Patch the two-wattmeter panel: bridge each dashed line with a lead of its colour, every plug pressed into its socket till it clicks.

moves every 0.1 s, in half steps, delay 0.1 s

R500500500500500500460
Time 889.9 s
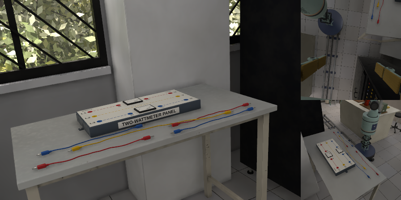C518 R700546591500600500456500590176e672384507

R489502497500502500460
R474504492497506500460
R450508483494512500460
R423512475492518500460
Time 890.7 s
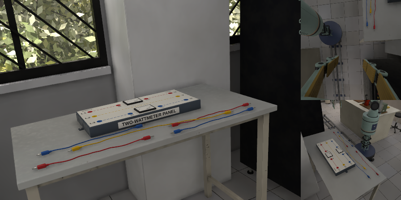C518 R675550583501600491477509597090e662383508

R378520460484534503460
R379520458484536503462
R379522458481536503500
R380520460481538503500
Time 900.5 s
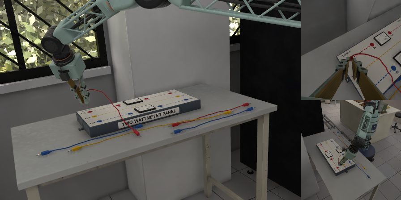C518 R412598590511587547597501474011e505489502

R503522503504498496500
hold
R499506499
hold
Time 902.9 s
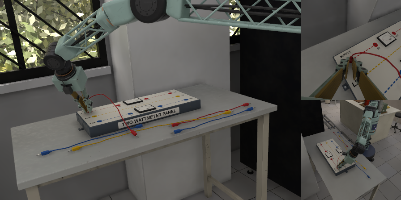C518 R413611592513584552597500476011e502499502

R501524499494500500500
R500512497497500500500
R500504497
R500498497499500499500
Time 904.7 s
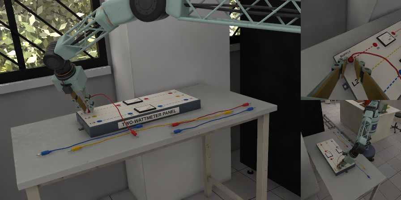C518 R413610592514584552597499476029e502498502

R505456463493498498500
R514446450487496498500
R530444438476492497500
R546454434466490495500
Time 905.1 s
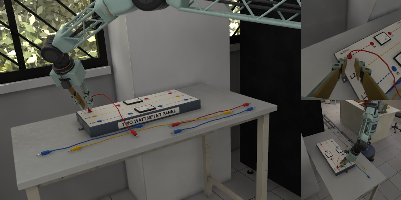C518 R414603585513586549598498478029e504487499

R553470442462488494500
R552482450461486492500
R550490457459486491500
R550494463459486491500
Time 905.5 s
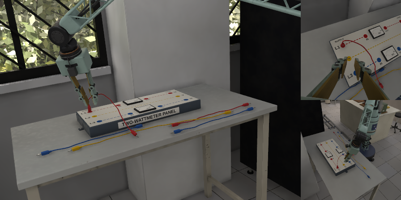C518 R423596573512593533599492487030e511467500

R548500467459486491500
R547500471461484492500
R545504475461482492500
R545508475462482491500
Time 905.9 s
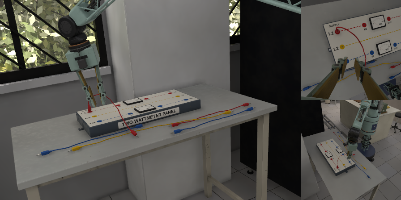C518 R433594565514598510599485502029e517463507

R542510478462482491500
R541510479464482492500
R541510482464482492500
R541514482465480491500
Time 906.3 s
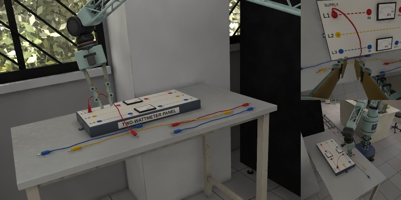C518 R443596560520597486596483522030e519468515

R536516484465478491500
R538516485465478491500
R536518486465480494500
R536522486466478493500
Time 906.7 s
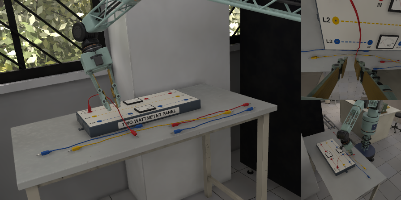C518 R450598556527591470591485538029e519480522

R536524486466478493500
R535528485466478493500
R535532485469478493500
R531536483473480494500
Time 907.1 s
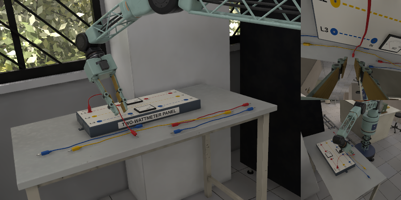C518 R458603553538580454582494557029e517496528

R522536486482486495500
R516530488490494495500
R509518492496498498500
hold
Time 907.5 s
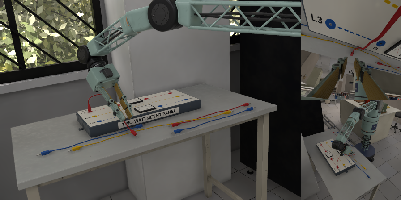C518 R463609550545573448576500565029e516509530

hold
hold
R501502499503500503500
R507504496504502507500
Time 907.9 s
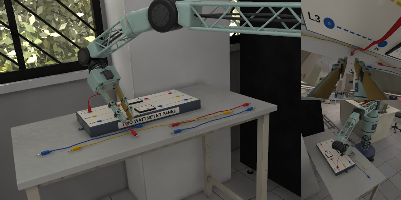C518 R463610550545572448576500566029e516509530

R513512491506506513500
R519524488509508516500
R521534484508506515500
R519544483505504512500
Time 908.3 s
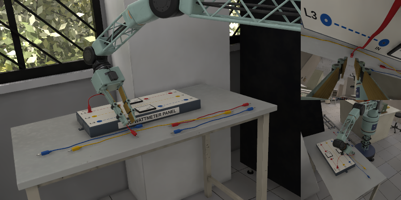C518 R466614548538577449577503563029e519495530

R512544486
R506530492
R502514496
R501504499501500501500
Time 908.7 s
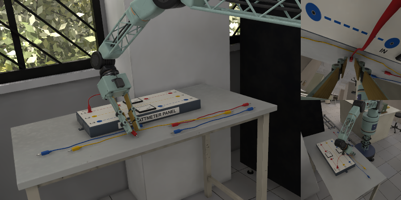C518 R469622545534579449578506562029e520490530

hold
R499500501501500501470
R500500500
hold
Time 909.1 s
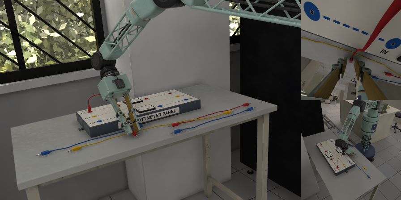C518 R469623545533580450578506562029e520489529

hold
hold
hold
hold
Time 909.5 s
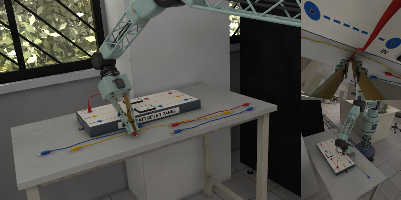C518 R469623544533580450578506562011e520488529

hold
R500488503
R498474507500498503500
R495454518505494509500
R493444531509490516500
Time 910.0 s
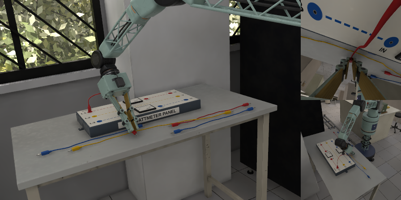C518 R469620545533580450578507562011e521487529

R488440546513488521500
R486448556516486526500
R486458559517484528500
R487464557518484529500
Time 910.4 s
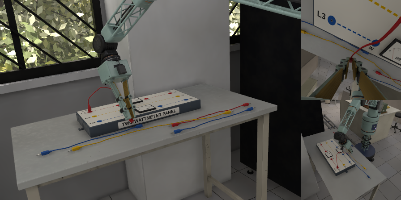C518 R467609554524588459571513569011e526471528

R486468559520484528500
R486472559520484528500
R486476559518484529500
R486478559518484529500
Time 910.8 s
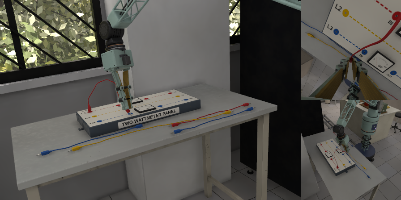C518 R464602566509596472559517579011e534457528

R486480559518484529500
R487484557518484529500
R487484557518484529500
R487486557518484529500
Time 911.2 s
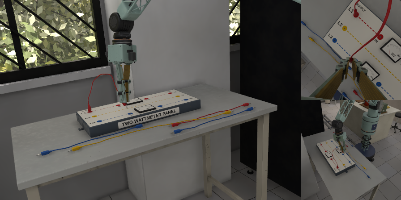C518 R461598579492598484544518588011e541448529

R486488559518484529500
R486492559517484531500
R484494560517484531500
R485494562517486531500
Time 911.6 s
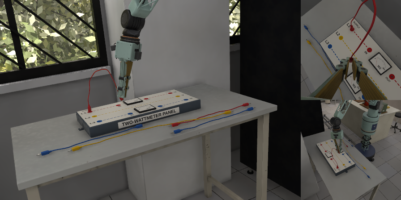C518 R458595591473596494529514595011e548442532

R484498560517486531500
R484502560517486531500
R484508557517486528500
R486514556516486526500
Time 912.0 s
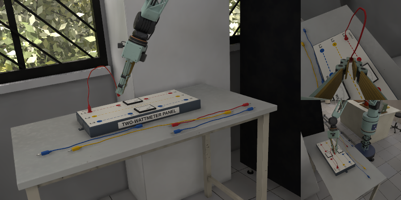C518 R455595604454589500516508598011e554443538

R489524542512490522500
R493530528506494516500
R492528512
R497522503503500503500
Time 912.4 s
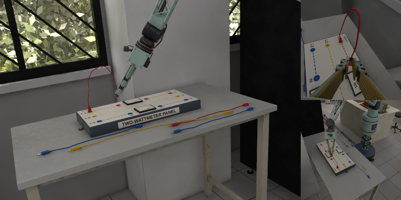C518 R453599613442581503507501600011e557449545

hold
R499504499
R499500499
hold
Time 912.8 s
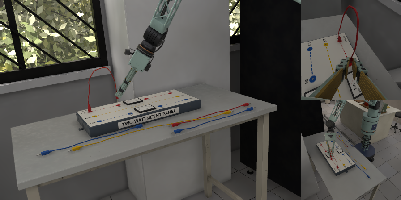C518 R452602614441580504507500600011e556451546

hold
R500500500
hold
hold
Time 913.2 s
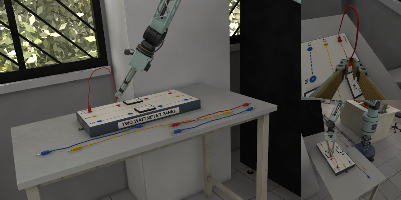C518 R452602614441581504507500600011e556451546

R501508499500500503500
R503516497
R503518497500500503500
R501514499499500501500
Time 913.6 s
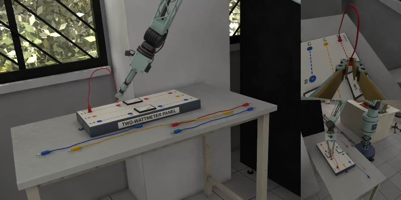C518 R452603613440580504507500600011e556452547

R501512499
R500514500
R500518500
R500522500
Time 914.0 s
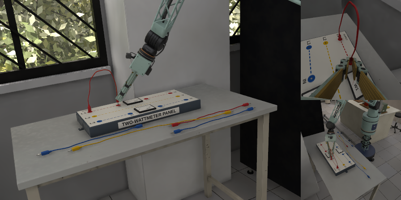C518 R453606613439579504507501600011e556454548

R501516499
hold
hold
R499516499499500496500
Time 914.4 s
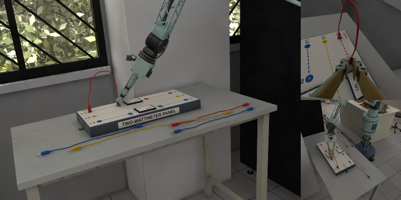C518 R453609613439579504507501600011e555456549

R497526500
R497536500499500496500
R497538500500500494500
R499536499
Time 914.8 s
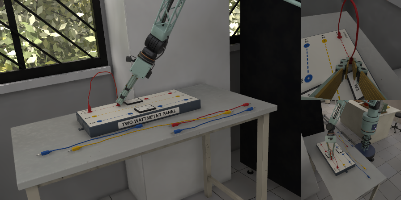C518 R452610613440580503507501600011e555457549

R499534499
R499524499499500496500
R499514499499500499500
R501506499499500499500
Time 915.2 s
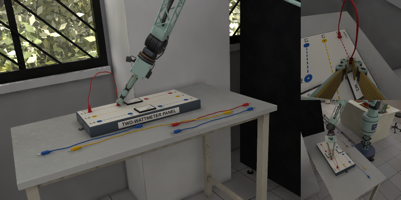C518 R452610613439579504507500600011e555457549

R501500499
R501498499500500500500
hold
hold
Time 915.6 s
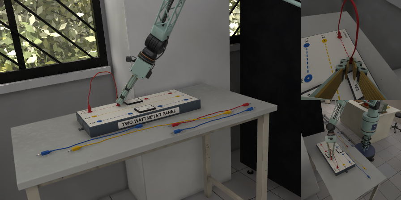C518 R452610613440580504507500600011e555456549

hold
hold
R501498499500500503518
hold
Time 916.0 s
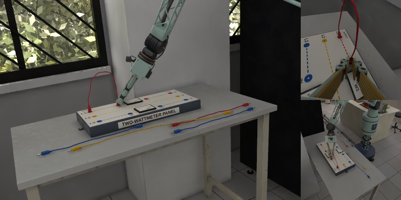C518 R452610613439579504507500600011e555456549

hold
hold
hold
hold
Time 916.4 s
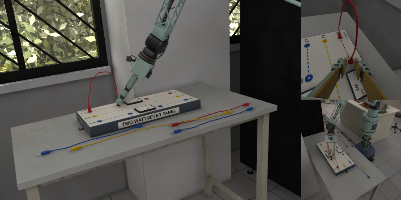C518 R453610613439579503506501600030e555456549

hold
hold
R509490498499502499500
R519476494497504500500
R526458484490508498500
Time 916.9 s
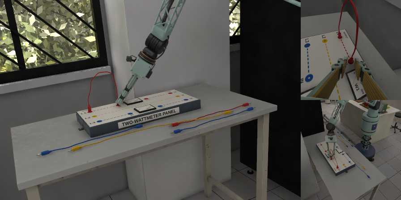C518 R453610613440580503507501600029e555456548

R528452472483514496500
R519460461478520493500
R510470454472524490500
R500482455469524490500
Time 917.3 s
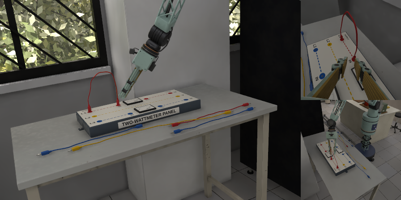C518 R459600608441581502517511598030e559446545

R497488455469524493500
R492492456469524493500
R490496456469524493500
R489498458471524491500
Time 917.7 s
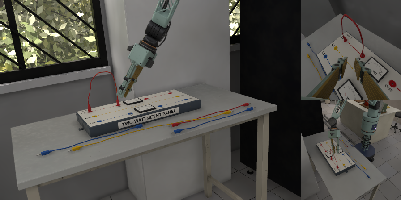C518 R458597598445583495536530588030e558442541

R491498460471524491500
R489500461471524494500
R489502461471524494500
R489502461471524494500
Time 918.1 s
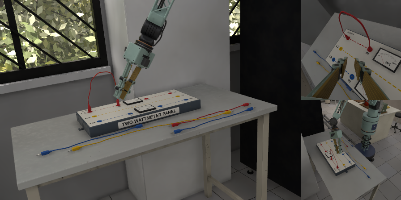C518 R456597590448585487554544572030e556442539

R489502461469524493500
R489502461469526493500
R488504465472526493500
R488504465472524493500
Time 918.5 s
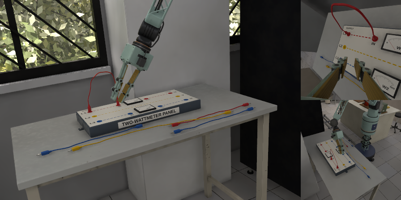C518 R454597581449584479568554549030e553443538

R489506464471524494500
R489506464471524494500
R489504464471524494500
R489506467471524494500
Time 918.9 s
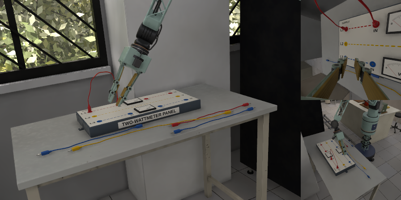C518 R451598574449581472578557523030e551446538

R488508465471526494500
R488506465472526496500
R489506464472524496500
R490508466471524494500
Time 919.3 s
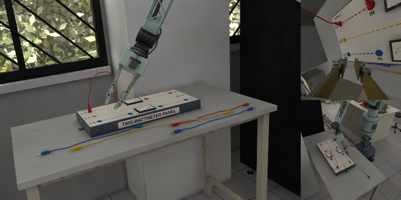C518 R449600566447577465583556496030e550448538

R489510464471524494500
R489510464471526494500
R489510464471526494500
R489510467471524494500
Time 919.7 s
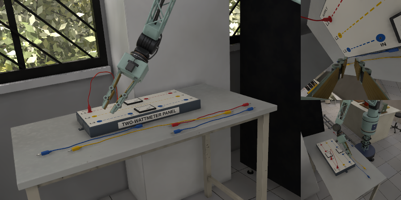C518 R447601559444573460583549472030e548451538

R490512466471524494500
R489512464471526494500
R489512461472526496500
R489516461473524494500
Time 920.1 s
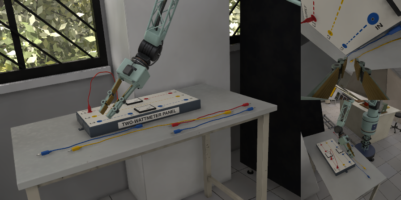C518 R444604551438566457576534444030e546453538

R489518461472524493500
R488518460471526494500
R487520458471526494500
R487524458473522494500
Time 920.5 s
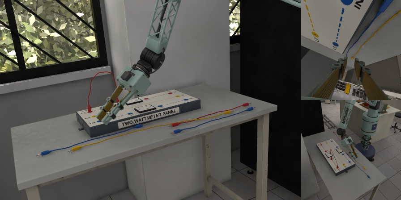C518 R441607542433560456564517425030e543456537

R485526462478518496500
R485526471485514498500
R485524481490508498500
R492514491
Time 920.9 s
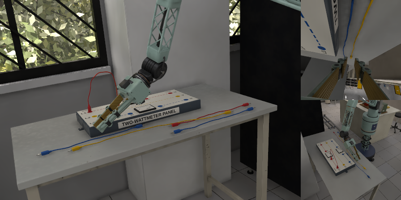C518 R439612535429556456554503416030e538461535

hold
hold
hold
R492500494
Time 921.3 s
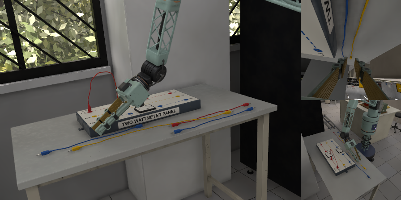C518 R437614533429555456552500415030e537463535

R481500488501498499500
R464502478504498496500
R452506471503496495500
R441512461502496496500
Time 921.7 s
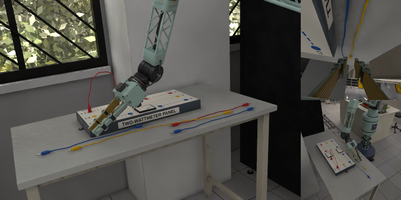C518 R433615531430556456553500415030e534463533

R437524463503498497500
R445530466
R459532475
R475528487
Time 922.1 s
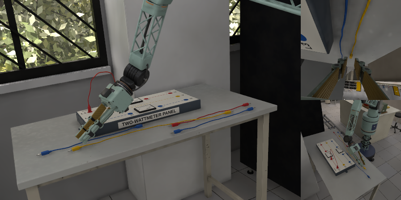C518 R421619523433559455556500417029e526468526

R488520492
R496510496
hold
R500500500501500499500
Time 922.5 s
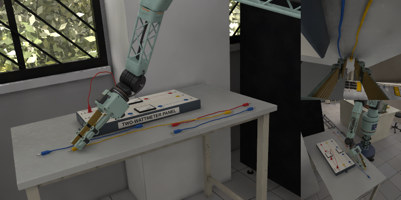C518 R417623521432559455555500417029e523472524

R500500500501500499470
hold
hold
hold
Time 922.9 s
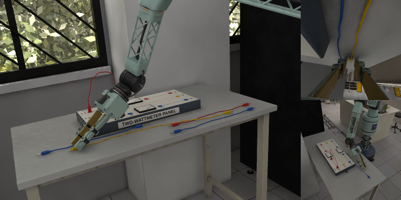C518 R417624521432559456555500416024e523472524

hold
hold
hold
hold
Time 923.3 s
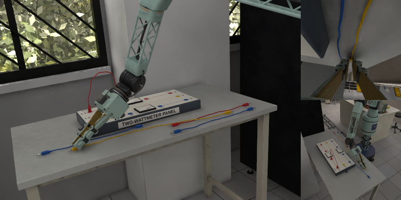C518 R417624521432559456555500416011e523472524

R500486503
R500470506503498497500
R501452516510494491500
R501442526518492487500
R504444534525488480500
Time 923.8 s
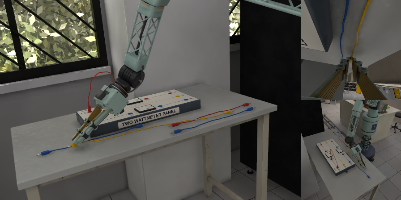C518 R417618522434561457556502417011e525467523

R502450538529488479500
R499460541531488478500
R501466543531488478500
R501472543532488476500
